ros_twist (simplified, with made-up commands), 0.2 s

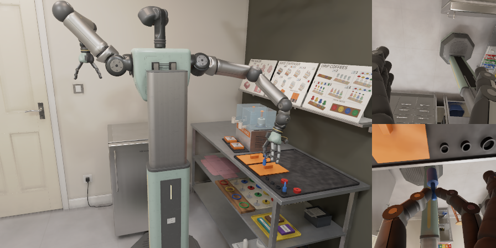R -192 -568 146, 1 37 -93, -100 2 0, 2, tips 0 -11 145, 23 79 144, 0 9 146, -23 89 140. L 391 399 565, 0 0 -100, 0 -100 0, 126, tips 0 76 145, 23 -74 147, 0 -74 147, -23 -74 147. Base. Camera -1394 297 728, 92 -29 -27, -30 -96 1

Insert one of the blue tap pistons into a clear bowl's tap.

right_twist: {linear: {x: 0.176, y: 0.004, z: 0.072}, angular: {x: -0.02, y: 0.02, z: -0.72}}
right_gripper: {position: 0.000}
right_thumb: {thumb_x: 0.000, thumb_y: -0.004, thumb_z: 0.000}
right_index: {index_x: 0.000, index_y: -0.006, index_z: 0.006}
right_middle: {middle_x: 0.000, middle_y: 0.009, middle_z: 0.004}
right_ring: {ring_x: 0.000, ring_y: -0.006, ring_z: 0.000}
left_twist: {linear: {x: 0.000, y: 0.000, z: 0.000}, angular: {x: 0.00, y: 0.00, z: 0.00}}
left_gripper: {position: 0.126}
left_thumb: {thumb_x: 0.000, thumb_y: 0.000, thumb_z: 0.000}
left_index: {index_x: 0.000, index_y: 0.000, index_z: 0.000}
left_middle: {middle_x: 0.000, middle_y: 0.000, middle_z: 0.000}
left_ring: {ring_x: 0.000, ring_y: 0.000, ring_z: 0.000}
cmd_vel: {linear: {x: 0.000, y: 0.000}, angular: {z: 0.00}}
